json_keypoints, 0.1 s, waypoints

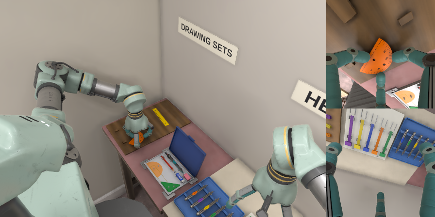R 482 9 895, 0 0 -100, 0 100 0, 142, tips 0 -82 147, 71 41 147, -71 41 147. L 320 524 689, 0 0 -100, 100 9 0, 43, tips 0 30 133, 26 -15 133, -25 -14 133. Base. Camera 139 -168 1505, 29 68 -67, 91 -41 -2
{"right": {"points": [482.6, 8.8, 1014.7, 482.3, -72.4, 894.9, 482.4, 89.7, 894.6], "thumb": [0.0, -81.8, 146.7], "index": [70.7, 40.8, 146.7], "middle": [-70.7, 40.8, 146.7]}, "left": {"points": [320.2, 524.3, 809.1, 351.8, 527.3, 689.1, 288.9, 521.5, 689.0], "thumb": [0.0, 30.1, 133.3], "index": [25.6, -14.6, 133.0], "middle": [-25.5, -14.1, 133.0]}, "base": [0.0, 0.0, 0.000]}

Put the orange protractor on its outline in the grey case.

{"right": {"points": [482.6, 8.9, 1014.8, 482.4, -72.4, 894.9, 482.4, 89.7, 894.6]}, "left": {"points": [320.4, 521.3, 821.9, 350.5, 524.1, 702.0, 290.9, 517.9, 701.8], "thumb": [0.0, 29.7, 132.9], "index": [23.7, -13.3, 132.6], "middle": [-23.9, -13.7, 132.6]}, "base": [0.1, 0.6, 0.000]}
